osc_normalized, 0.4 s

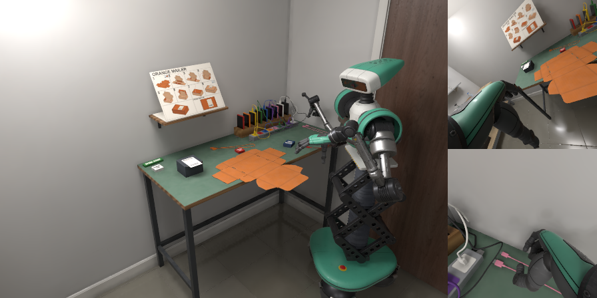R 164 -689 949, 26 -30 -92, -75 -66 1, 16, tips 17 25 106, 17 69 108, 6 44 74, -10 40 66, -21 39 59. L 370 342 1129, 24 -13 -96, -84 46 -27, 96, tips 15 12 123, 21 -106 124, 4 -106 125, -13 -107 122, -28 -104 102. Base. Camera 659 1635 1763, 7 -91 -42, -100 -6 -4

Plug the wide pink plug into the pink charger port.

[0.042, -0.057, -0.374, 0.001, -0.018, -0.022, 0.67, 0.000, 0.000, 0.000, 0.000, 0.000, 0.000, 0.000, 0.000, 0.000, 0.000, 0.000, 0.000, 0.000, 0.000, 0.000, 0.000, 0.000, 0.000, 0.000, 0.000, 0.000, -1.00, 0.000, 0.000, 0.000, 0.000, 0.000, 0.000, 0.000, 0.000, 0.000, 0.000, 0.000, 0.000, 0.000, 0.000, 0.000, 0.000, 0.000, 0.000]
